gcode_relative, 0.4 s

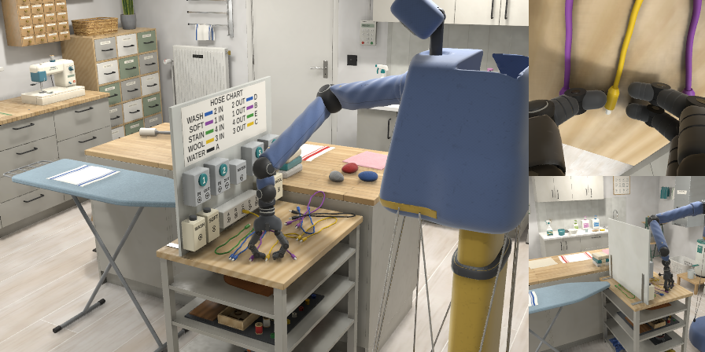R 677 -24 5, -9 12 -99, -87 -49 2, 25, tips 0 -24 159, 15 23 160, -15 23 160. Base. Camera -516 1993 1134, 49 -81 -32, -86 -51 -2

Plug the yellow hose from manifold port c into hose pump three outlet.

G91 G1 X5.7 Y-1.3 Z-2.1 A0.0 B0.0 C0.0 S11.4
M100 (thumb) 0.0 4.1 0.0
M100 (index) 0.0 -5.5 -0.7
M100 (middle) 0.0 -5.9 0.0
